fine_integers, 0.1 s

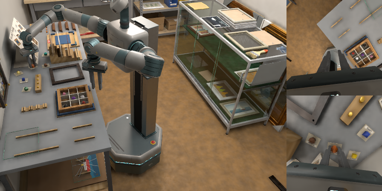R 568 -571 51, 3 -10 -99, 99 16 1, 25. L 437 263 283, 0 0 -100, 64 -77 0, 31. Base. Camera 976 1361 1190, -49 -61 -63, -79 61 2
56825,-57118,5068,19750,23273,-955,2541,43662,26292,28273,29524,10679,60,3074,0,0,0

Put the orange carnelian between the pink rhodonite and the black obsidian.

56632,-54180,9037,21214,22124,-1176,33,43615,26303,28295,29511,10674,64,3074,-4,7,0
